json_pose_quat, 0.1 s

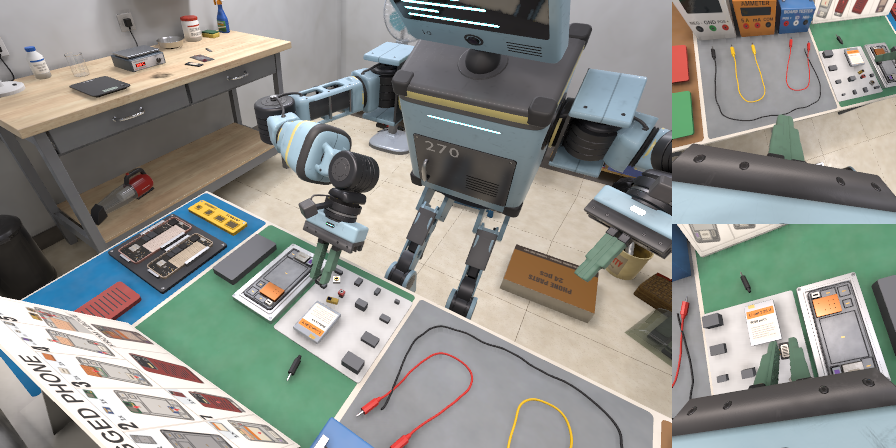R 601 -91 921, 51 -2 -86, -4 -100 0, 15. L 457 305 1042, 58 -28 -77, -44 -90 0, 0. Base. Camera 984 209 1452, -63 -44 -64, -57 82 0
{"right": {"position": [0.601, -0.091, 0.921], "rotation": [0.005, 0.965, -0.018, 0.262], "gripper": 0.015}, "left": {"position": [0.457, 0.305, 1.042], "rotation": [0.074, 0.917, -0.211, 0.331], "gripper": 0.000}, "base": [0.000, 0.000, 0.000]}

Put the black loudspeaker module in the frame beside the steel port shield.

{"right": {"position": [0.572, -0.138, 0.921], "rotation": [0.004, 0.966, -0.014, 0.258], "gripper": 0.011}, "left": {"rotation": [0.073, 0.917, -0.211, 0.331]}}
